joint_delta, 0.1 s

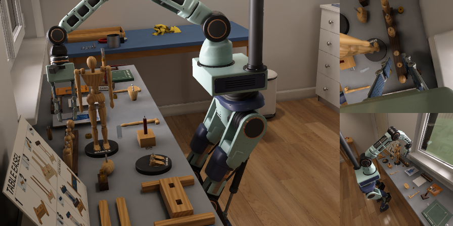R joints 11 52 26 77 -6 53 -81, 626 121 129, 0 26 -97, 100 0 0, 38. Torso joints 377. Base. Camera 561 1679 723, -18 -91 -37, -98 21 -5

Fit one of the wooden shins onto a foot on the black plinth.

R488527494497494475504500 B500500500
